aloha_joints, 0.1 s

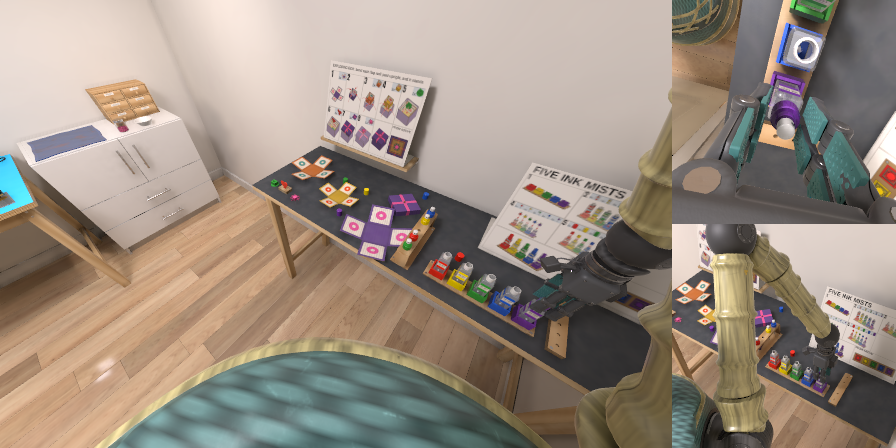R joints 147 -7 -37 137 54 -31 38, 456 -429 109, 1 0 -100, 89 -45 0, 34. Torso joints 594. Camera 128 15 623, 67 14 -73, 21 -98 0
[2.573, -0.128, -0.639, 2.388, 0.941, -0.535, 0.663, 0.30, 0.594]

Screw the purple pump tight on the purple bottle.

[2.635, -0.045, -0.583, 2.388, 0.768, -0.449, 0.331, 0.30, 0.594]
